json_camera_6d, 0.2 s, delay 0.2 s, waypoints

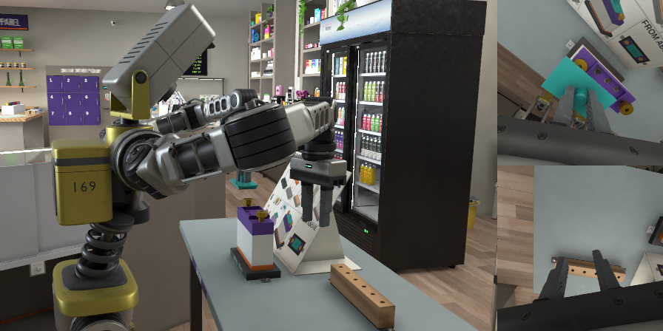R 134 104 967, -1 99 16, -60 -13 79, 37. L -13 32 1325, -1 99 16, 69 13 -71, 18. Base. Camera 479, 1 -99 -16
{"right": {"position": [0.134, 0.104, 0.967], "rotation": [-0.797, 0.085, -0.598, -0.604, -0.133, 0.786], "gripper": 0.037}, "left": {"position": [-0.013, 0.032, 1.325], "rotation": [0.722, -0.106, 0.683, 0.692, 0.126, -0.711], "gripper": 0.018}, "base": [0.000, 0.000, 0.000]}

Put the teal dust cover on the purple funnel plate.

{"right": {"position": [0.133, 0.104, 0.967], "rotation": [-0.797, 0.085, -0.598, -0.604, -0.134, 0.785], "gripper": 0.037}, "left": {"position": [0.015, 0.074, 1.285], "rotation": [0.734, -0.098, 0.672, 0.679, 0.121, -0.724], "gripper": 0.000}, "base": [0.000, 0.000, 0.000]}
